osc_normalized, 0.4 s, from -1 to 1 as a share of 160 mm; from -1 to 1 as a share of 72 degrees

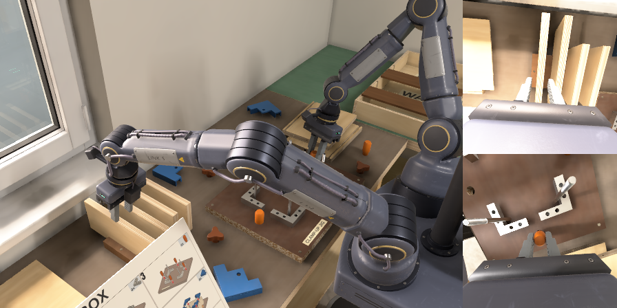R 400 -155 57, 6 23 -97, 97 -26 0, 24. L 616 435 141, 21 0 -98, 0 -100 0, 33. Base. Camera -67 907 908, 48 -64 -60, -80 -60 1

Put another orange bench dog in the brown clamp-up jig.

[-0.001, 0.001, -0.051, 0.000, 0.000, 0.000, 0.82, 0.000, 0.000, 0.000, 0.000, 0.000, 0.000, 0.41, 0.000, 0.000, 0.000]
